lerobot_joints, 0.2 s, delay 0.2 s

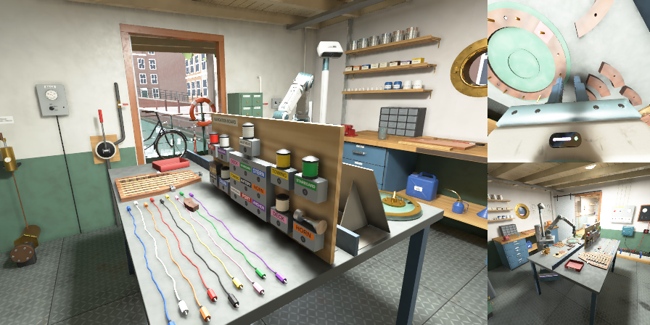R joints -12 40 -24 94 20 51 -27, 604 -52 1012, -1 0 -100, 12 -99 0, 21. Torso joints 611. Base. Camera 1971 199 1348, -92 -31 -25, -32 95 -2
{"j1.pos": -11.6, "j2.pos": 40.1, "j3.pos": -24.5, "j4.pos": 93.8, "j5.pos": 20.0, "j6.pos": 51.2, "j7.pos": -27.4, "grip.pos": 19, "t1.pos": 611.3, "forward.pos": 0.0, "left.pos": 0.0, "turn_left.pos": 0.0}

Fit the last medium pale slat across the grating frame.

{"j1.pos": -11.4, "j2.pos": 40.1, "j3.pos": -24.5, "j4.pos": 93.8, "j5.pos": 20.1, "j6.pos": 51.3, "j7.pos": -27.6, "grip.pos": 19, "t1.pos": 611.3, "forward.pos": 67.7, "left.pos": -3.8, "turn_left.pos": -6.6}
